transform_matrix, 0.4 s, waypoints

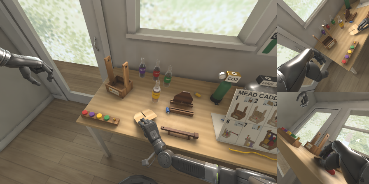R 414 -52 28, 79 34 -50, 46 20 87, 0, tips 15 39 124, 23 54 125, 5 54 125, -10 40 62, -21 40 56. L 507 381 313, 1 2 -100, -69 72 1, 28, tips 15 -25 124, 24 -68 125, 6 -68 125, -10 -40 66, -22 -39 59. Base. Head -5 46. Camera 71 -5 655, 69 -6 -72, -9 -100 0
right matrix: -0.399 0.459 0.794 0.414 0.917 0.201 0.344 -0.052 -0.002 0.866 -0.501 0.028; gripper: 0.000; thumb: 0.015 0.039 0.124; index: 0.023 0.054 0.125; middle: 0.005 0.054 0.125; ring: -0.010 0.040 0.062; little: -0.021 0.040 0.056
left matrix: -0.721 -0.693 0.012 0.507 -0.693 0.721 0.019 0.381 -0.022 0.005 -1.000 0.313; gripper: 0.028; thumb: 0.015 -0.025 0.124; index: 0.024 -0.068 0.125; middle: 0.006 -0.068 0.125; ring: -0.010 -0.040 0.066; little: -0.022 -0.039 0.059
base: 0.000 0.000 0.000
head: -0.089 0.802

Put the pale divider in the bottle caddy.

right matrix: -0.396 0.454 0.799 0.414 0.918 0.202 0.340 -0.052 -0.007 0.868 -0.496 0.032; thumb: 0.018 0.064 0.112; index: 0.021 0.042 0.120; middle: 0.005 0.042 0.118; ring: -0.010 0.040 0.058; little: -0.021 0.040 0.053
left matrix: -0.703 -0.711 -0.015 0.507 -0.711 0.703 0.011 0.375 0.003 0.019 -1.000 0.312; gripper: 0.031; thumb: 0.015 -0.023 0.124; index: 0.024 -0.070 0.125; middle: 0.006 -0.070 0.125; ring: -0.010 -0.040 0.065; little: -0.021 -0.040 0.059
